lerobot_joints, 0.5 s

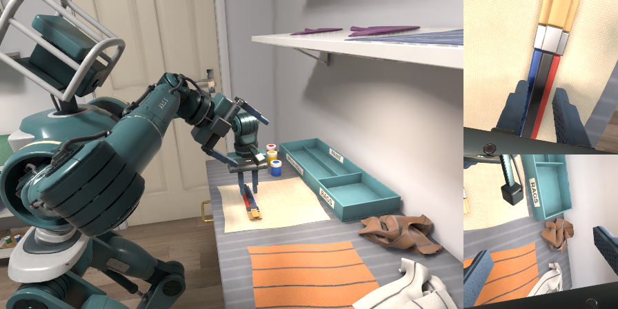R joints 122 53 -90 130 76 -76 -17, 449 -138 258, 74 18 -65, 65 7 76, 110. L joints 93 14 -92 86 94 -89 -18, 468 7 47, 0 -1 -100, -100 -1 0, 28. Torso joints 266. Base. Camera 345 -774 498, 9 92 -39, 99 -13 -7
{"right_j1.pos": 121.8, "right_j2.pos": 53.0, "right_j3.pos": -90.2, "right_j4.pos": 130.3, "right_j5.pos": 75.6, "right_j6.pos": -75.9, "right_j7.pos": -16.8, "right_grip.pos": 100, "left_j1.pos": 93.4, "left_j2.pos": 14.4, "left_j3.pos": -92.1, "left_j4.pos": 86.1, "left_j5.pos": 93.6, "left_j6.pos": -88.6, "left_j7.pos": -17.7, "left_grip.pos": 26, "t1.pos": 266.3, "forward.pos": 0.0, "left.pos": 0.0, "turn_left.pos": 0.0}

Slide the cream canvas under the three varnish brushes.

{"right_j1.pos": 118.0, "right_j2.pos": 51.1, "right_j3.pos": -91.3, "right_j4.pos": 134.7, "right_j5.pos": 69.7, "right_j6.pos": -79.0, "right_j7.pos": 6.5, "right_grip.pos": 83, "left_j1.pos": 95.6, "left_j2.pos": 20.5, "left_j3.pos": -92.3, "left_j4.pos": 96.3, "left_j5.pos": 91.2, "left_j6.pos": -84.7, "left_j7.pos": 0.1, "left_grip.pos": 28, "t1.pos": 265.0, "forward.pos": 0.0, "left.pos": 0.1, "turn_left.pos": 0.0}
